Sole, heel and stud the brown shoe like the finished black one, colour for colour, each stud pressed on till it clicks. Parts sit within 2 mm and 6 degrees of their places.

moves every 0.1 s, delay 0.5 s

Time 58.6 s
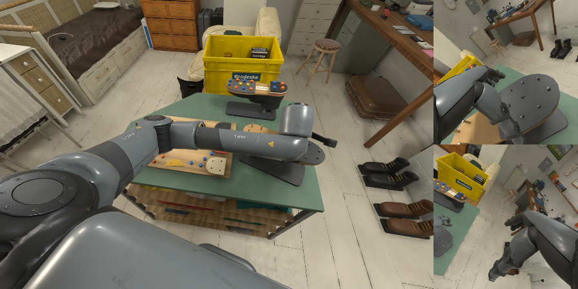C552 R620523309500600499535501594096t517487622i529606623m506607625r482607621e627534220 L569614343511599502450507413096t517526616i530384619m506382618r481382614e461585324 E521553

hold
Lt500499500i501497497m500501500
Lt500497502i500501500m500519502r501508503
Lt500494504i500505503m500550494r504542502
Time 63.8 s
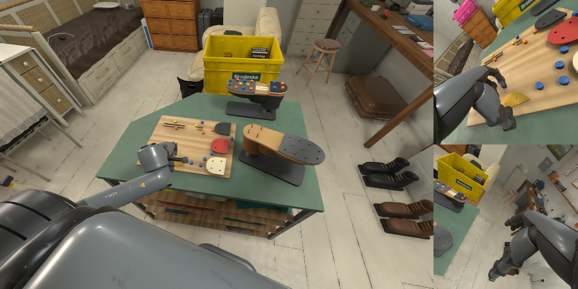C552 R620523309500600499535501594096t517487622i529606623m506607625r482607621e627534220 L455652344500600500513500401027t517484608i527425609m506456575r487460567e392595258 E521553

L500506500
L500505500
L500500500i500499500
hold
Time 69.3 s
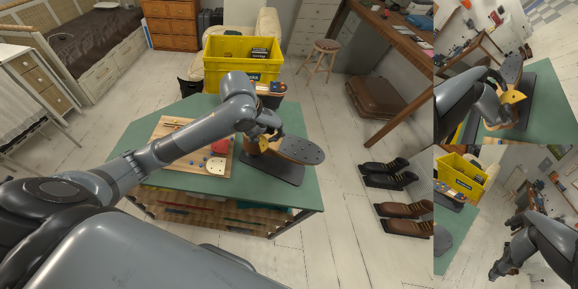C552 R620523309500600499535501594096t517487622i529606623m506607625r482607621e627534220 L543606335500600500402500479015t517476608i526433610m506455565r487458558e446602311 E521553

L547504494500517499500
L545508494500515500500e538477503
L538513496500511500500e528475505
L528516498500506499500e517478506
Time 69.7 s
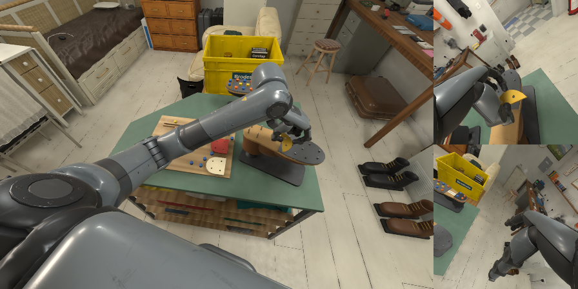C552 R620523309500600499535501594096t517487622i529606623m506607625r482607621e627534220 L561605333500600500400500507015t517476608i526433610m506455565r487458558e463595317 E521553

L516517499e506486505
L507514500e500493504
L501508501e498498502
Le498500501
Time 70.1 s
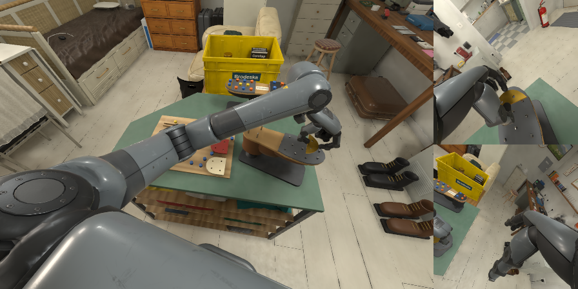C552 R620523309500600499535501594096t517487622i529606623m506607625r482607621e627534220 L581607331499600499405499531015t517476608i526433610m506455565r487458558e479584320 E521553

hold
L500500500
hold
L499501499500499499500
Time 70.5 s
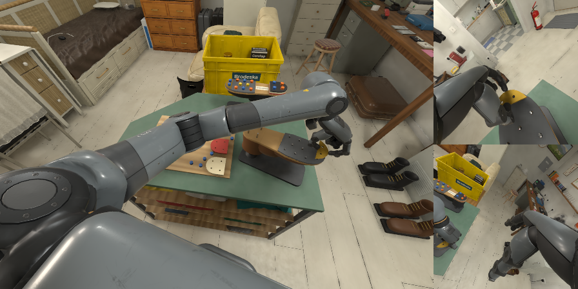C552 R620523309500600499535501594096t517487622i529606623m506607625r482607621e627534220 L588614330500600499406500535015t517476608i526433610m506455565r487458558e481580321 E521553

L499502499500499498500
L499502499500499498500
hold
L500500499
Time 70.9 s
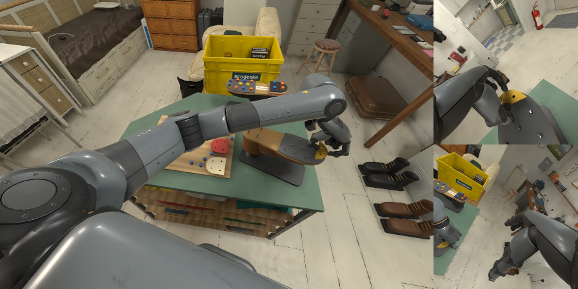C552 R620523309500600499535501594096t517487622i529606623m506607625r482607621e627534220 L588614331500600499406500534015t517476608i526433610m506455565r487458558e481580321 E521553

hold
hold
hold
L500500500500499499500
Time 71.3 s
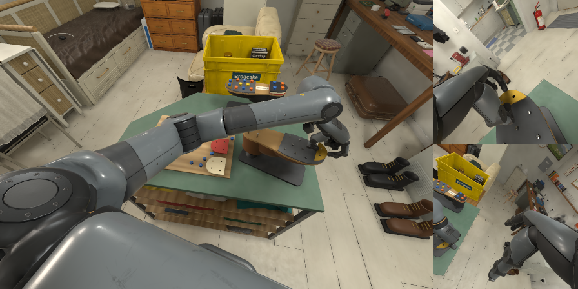C552 R620523309500600499535501594096t517487622i529606623m506607625r482607621e627534220 L588615330503600499406503533015t517476608i526433610m506455565r487458558e479582321 E521553

L500501500
L499503500
L499504500
L500504500
L500504500
L500504500
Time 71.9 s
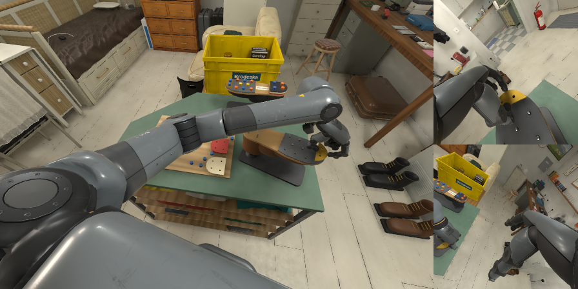C552 R620523309500600499535501594096t517487622i529606623m506607625r482607621e627534220 L588615330503600499405503532015t517476608i526433610m506455565r487458558e479582321 E521553

L500504500
hold
L499501500
hold
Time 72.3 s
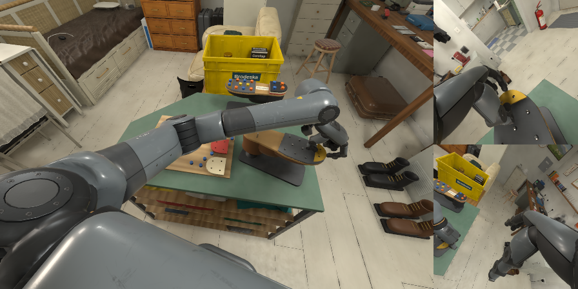C552 R620523309500600499535501594096t517487622i529606623m506607625r482607621e627534220 L588617330503600499405503532015t517476608i526433610m506455565r487458558e479583321 E521553

hold
Lt501498499
Lt501499500i500502499
Lt500501500i500499500
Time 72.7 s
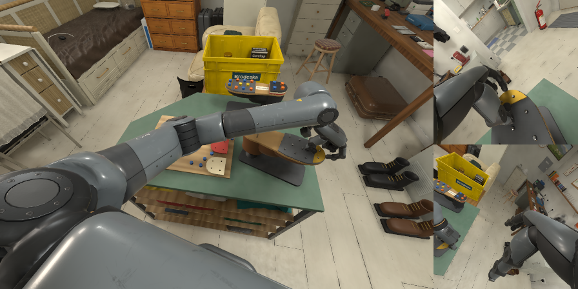C552 R620523309500600499535501594096t517487622i529606623m506607625r482607621e627534220 L588618330503600499405503532015t517476608i526433610m506455565r487458558e478583321 E521553

hold
Lt499502500i500498500
Lt500506500i501493500m500501504r500501503
Lt500505500m500500506r500501505
Lm500500506r500501505
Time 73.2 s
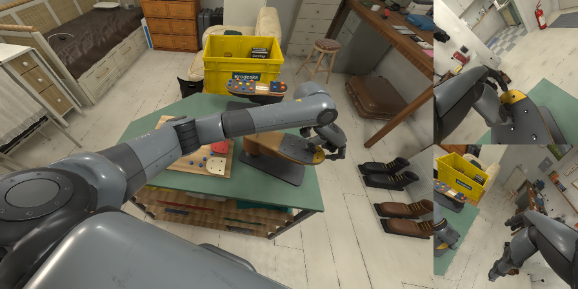C552 R620523309500600499535501594096t517487622i529606623m506607625r482607621e627534220 L588618330503600499405503532015t517476608i526433610m506455565r487458558e478583321 E521553

Lm500500505r500501505
L500495500m500501504
L500489500r500500503
L500482500
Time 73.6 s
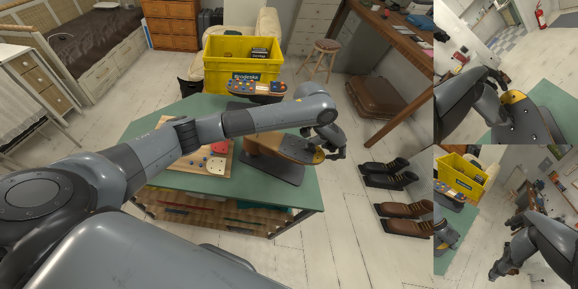C552 R620523309500600499535501594096t517487622i529606623m506607625r482607621e627534220 L588618330503600499405503532021t517480608i526429610m506456567r487458560e478583321 E521553

L500478499r500500501
L500483499
hold
hold
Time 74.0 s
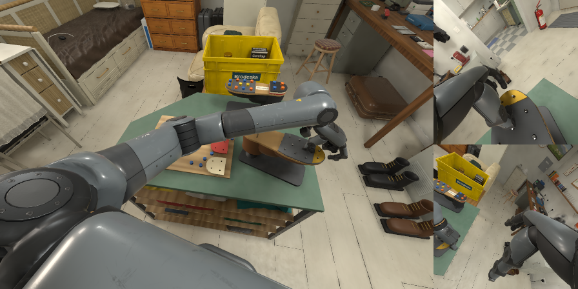C552 R620523309500600499535501594096t517487622i529606623m506607625r482607621e627534220 L588617330503600499405504532024t517482608i526426610m506456574r487460566e479582321 E521553

hold
hold
Lt500502505i500495507m500499507
Lt500511513i501484514m500494526
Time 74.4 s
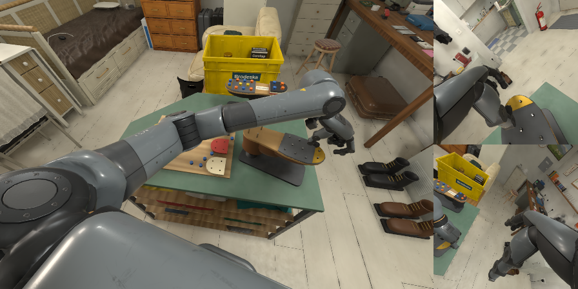C552 R620523309500600499535501594096t517487622i529606623m506607625r482607621e627534220 L588609330503600499405503532024t517482608i526426610m506457574r487460567e479580322 E521553

Lt500523514i502474513m500470544
Lt500527508i502475506m500447541
Lm500447523
Lt500510499m500463506
Lm500483500
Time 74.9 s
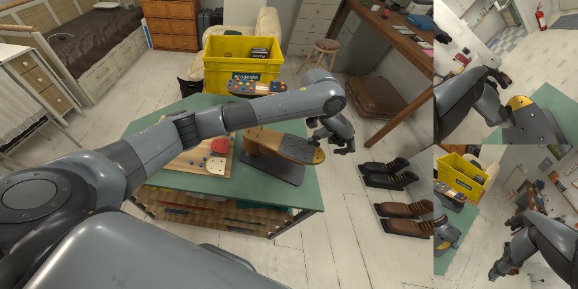C552 R620523309500600499535501594096t517487622i529606623m506607625r482607621e627534220 L588609330503600499405503532027t517483611i527423614m506457579r487460567e479580322 E521553

hold
hold
hold
hold
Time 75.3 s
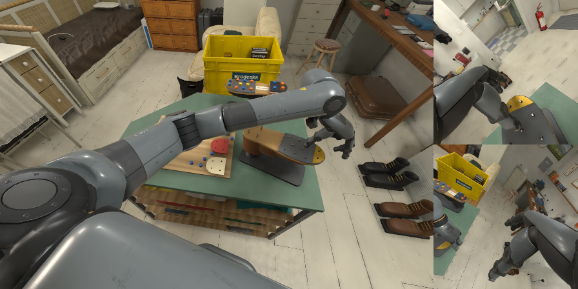C552 R620523309500600499535501594096t517487622i529606623m506607625r482607621e627534220 L588610330503600499405503532095t517510622i529394624m506404625r487460567e479580322 E521553

hold
L498498501500499500500t500497501
L490494504500498500500t500492502i500504501m500505500
L481489508500496500500
L468482514500490500500i500504501
L458478518500484500500i500504500m500505500
L450478521500479500500t500497501i500503501m500501500r500500499
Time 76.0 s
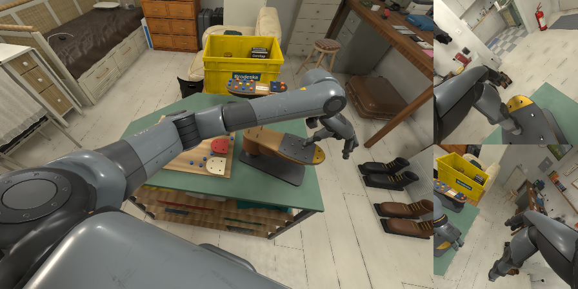C552 R620523309500600499535501594096t517487622i529606623m506607625r482607621e627534220 L588609330503600499405503532096t517512622i529394624m506393625r487460567e479580322 E521553

L446479523500475501500t500500499i500502500m500501500r500501500
L444482524499472501500t500499500m500501500r500500499
L443486524499470501500t500495500i500503500m500503500r500500498
L442492525499469501500t500499500i500499500m500501500r500499500
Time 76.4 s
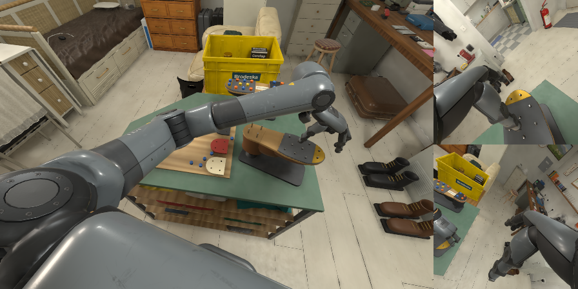C552 R620523309500600499535501594096t517487622i529606623m506607625r482607621e627534220 L577603335503600500402503521090t517505624i529399625m506398625r487460567e466582325 E521553

L442498526500469501500t500502500i500499500m500501500r500500501
L443509525500469501500i500499500
L445519524499468501500
L450531522499468501500
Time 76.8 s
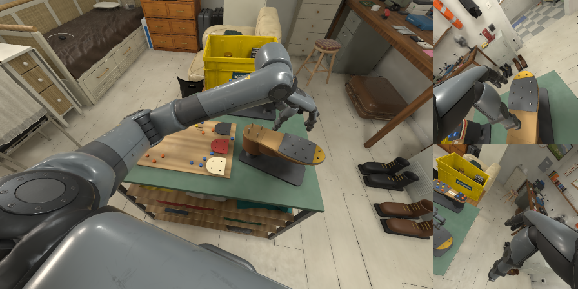C552 R620523309500600499535501594096t517487622i529606623m506607625r482607621e627534220 L553595345503600501402503481086t517504624i528402625m506401625r487460566e445584325 E521553

L457542519499469501500
L466552515499471501500
L475558511500472501500
L483558507500475501500
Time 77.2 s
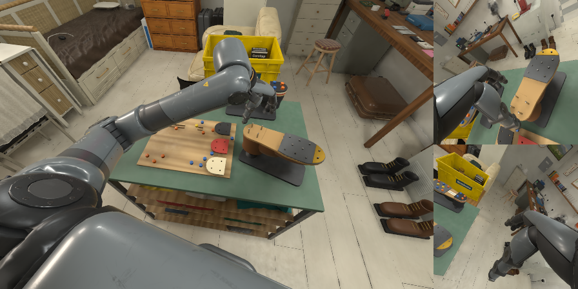C552 R620523309500600499535501594096t517487622i529606623m506607625r482607621e627534220 L528596355502600502421503438086t517505624i528401625m506402625r487460567e426587317 E521553

L489556505500479501500e505518485
L494548503500485501500
L497540501500490501500
L499530500500495500500
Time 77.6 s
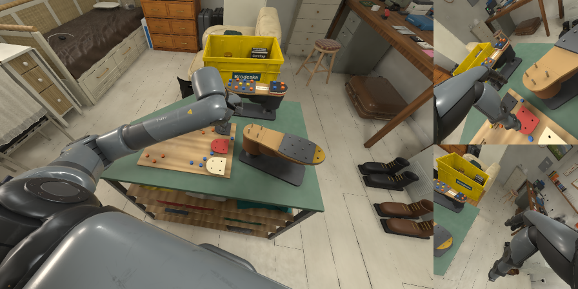C552 R620523309500600499535501594096t517487622i529606623m506607625r482607621e627534220 L511615363501600500457501410087t517505624i528401625m506402625r487460567e419595307 E521553

L499520500
L499510500
hold
hold
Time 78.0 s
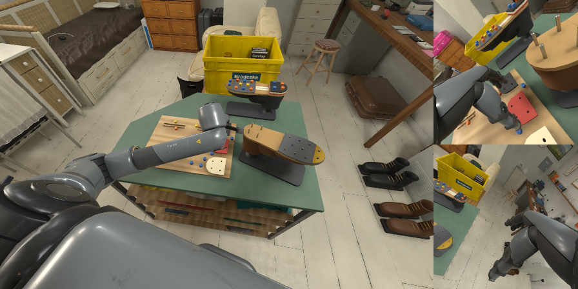C552 R620523309500600499535501594096t517487622i529606623m506607625r482607621e627534220 L506638365500600500484500401087t517505624i528401625m506402625r487460567e421602301 E521553

hold
L500501499
L501503499500501500500
L501504499
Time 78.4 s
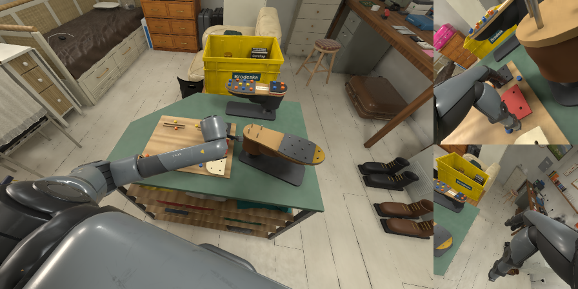C552 R620523309500600499535501594096t517487622i529606623m506607625r482607621e627534220 L506645365500600500487500401087t517505624i528401625m506402625r487460567e421604299 E521553

L500505499500501500500
L500505500
L500505500
L500506500
L500506500
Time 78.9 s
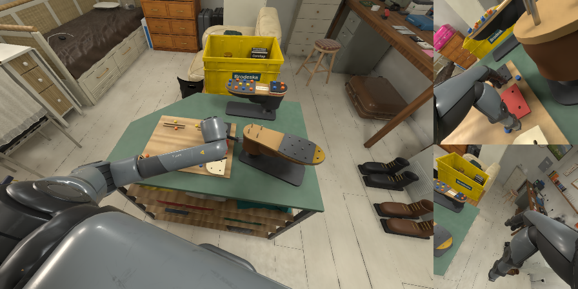C552 R620523309500600499535501594096t517487622i529606623m506607625r482607621e627534220 L506646364500600500486500401087t517505624i528401625m506402625r487460567e421604299 E521553

L500505500
L500505500
L500506500
L500506499
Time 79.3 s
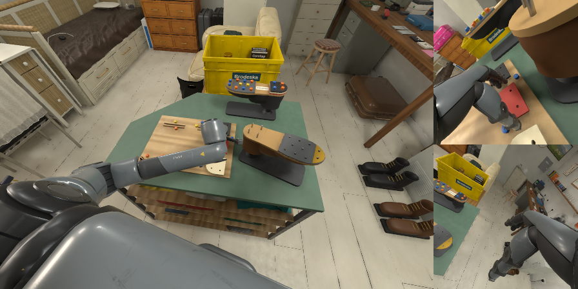C552 R620523309500600499535501594096t517487622i529606623m506607625r482607621e627534220 L506649364500600500485500401087t517505624i528401625m506402625r487460567e421605299 E521553

L500506499
L500507500
L500499500t500498500m500501500
Lt500493501i500503500m500503500r500500498
